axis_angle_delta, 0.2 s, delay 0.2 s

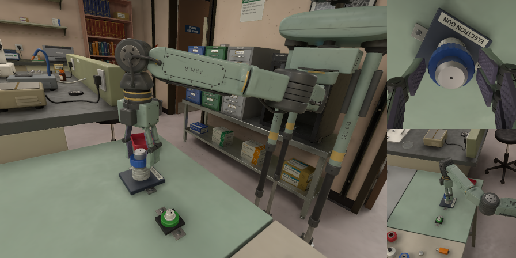R 837 -223 76, 0 0 -100, -35 94 0, 64. Camera 1072 174 333, -69 -63 -36, -69 72 6

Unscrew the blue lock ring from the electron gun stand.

position: 0.0 0.0 -0.1; rotation: 0.00 0.00 -1.00 54.0; gripper: 2.4
